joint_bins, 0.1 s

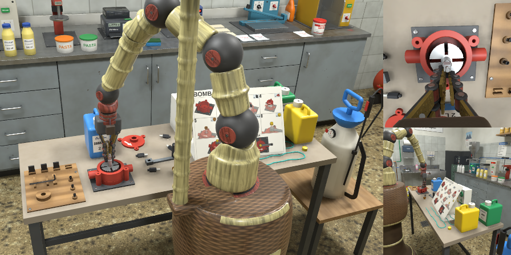R joints -37 19 39 93 2 28 -148, 452 324 75, 1 3 -100, -5 100 3, 4. Torso joints 295. Base. Camera -930 528 1012, 81 -32 -50, -33 -94 6

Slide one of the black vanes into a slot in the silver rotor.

128 128 128 128 128 129 128 38 128 128 128 128
